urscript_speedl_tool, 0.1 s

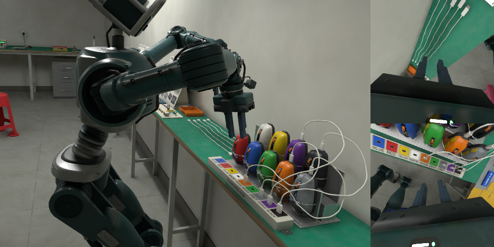R 176 299 937, 23 97 -3, 77 -20 -61, 28. L 162 259 1364, 18 87 45, -72 43 -54, 26. Base. Camera 1307, 2 28 96, 100 -7 0

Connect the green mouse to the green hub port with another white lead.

speedl(in_tool([0.000, 0.000, 0.000, 0.00, 0.00, 0.00]), a=5) # right
rq_move(191) # right
speedl(in_tool([0.000, 0.000, 0.000, 0.00, 0.00, 0.00]), a=5) # left
rq_move(195) # left
set_base([-0.004, 0.152, 0.45])
